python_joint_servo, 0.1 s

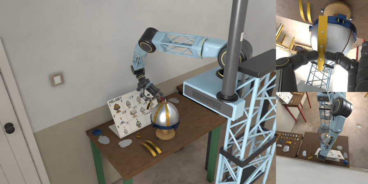R joints -20 86 -31 64 37 92 63, 647 71 262, -76 10 -64, 4 -98 -21, 12, tips 0 -20 159, 30 108 170, 0 15 161, -30 95 176. Torso joints 858. Base. Camera -583 1009 1200, 73 -48 -49, -58 -81 -6
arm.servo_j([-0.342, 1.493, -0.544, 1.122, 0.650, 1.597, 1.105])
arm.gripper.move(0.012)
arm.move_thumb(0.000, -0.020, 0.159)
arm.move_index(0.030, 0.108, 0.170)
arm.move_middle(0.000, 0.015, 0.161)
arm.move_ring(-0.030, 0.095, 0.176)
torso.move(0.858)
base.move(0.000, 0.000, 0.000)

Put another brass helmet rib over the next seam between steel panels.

arm.servo_j([-0.289, 1.535, -0.582, 1.098, 0.722, 1.680, 1.266])
arm.gripper.move(0.000)
arm.move_thumb(0.000, -0.014, 0.155)
arm.move_middle(0.000, 0.005, 0.155)
torso.move(0.861)
